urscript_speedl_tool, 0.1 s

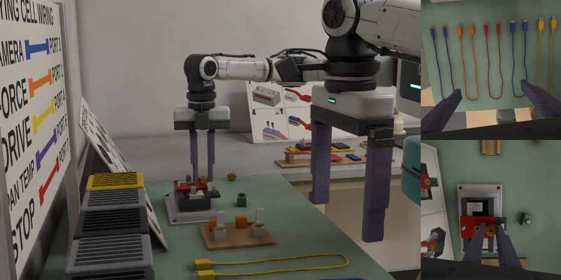R -23 338 1136, 0 100 0, 100 0 2, 24. L 176 240 627, 0 100 0, -24 0 97, 128. Base. Camera 420, 0 21 98, 100 2 0

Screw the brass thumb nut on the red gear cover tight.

speedl(in_tool([0.000, -0.001, -0.005, 0.00, 0.00, 1.17]), a=5) # right
rq_move(178) # right
speedl(in_tool([0.000, 0.000, 0.000, 0.00, 0.00, 0.00]), a=5) # left
rq_move(0) # left
set_base([0.000, 0.000, 0.00])
